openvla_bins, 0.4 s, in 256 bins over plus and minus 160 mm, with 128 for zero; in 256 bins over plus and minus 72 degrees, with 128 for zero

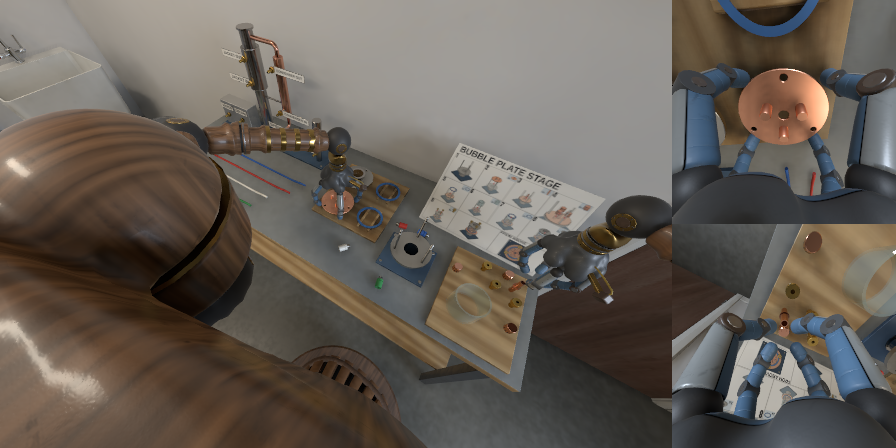R 569 147 694, 0 57 82, -65 -63 43, 35, tips 0 -28 179, 27 0 179, 0 27 179, -28 0 179. L 6 -95 988, 0 57 82, 12 81 -57, 131, tips 0 77 179, 75 1 179, 0 -74 179, -73 1 179. Camera 1610, 0 -57 -82

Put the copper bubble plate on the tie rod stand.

128 128 128 128 128 128 46 128 128 128 128 128 128 128 128 128 128 128 128 128 123 121 128 128 128 146 128 124 128 123 128 127 129 133 127 133 128 127
